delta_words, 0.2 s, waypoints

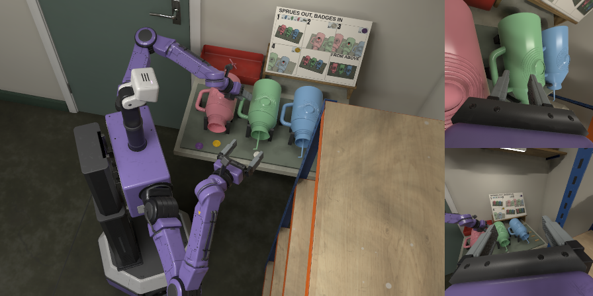R 132 1295 823, 58 7 81, 81 -20 -56, 94. L 165 1609 1300, 66 73 15, 71 -55 -45, 40. Base. Camera 1777, 3 84 54, 100 -4 0

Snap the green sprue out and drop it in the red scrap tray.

R right 0 L left 2 down 10 near 69 tipnear 6 ccw 3 tipright 2 B500500500
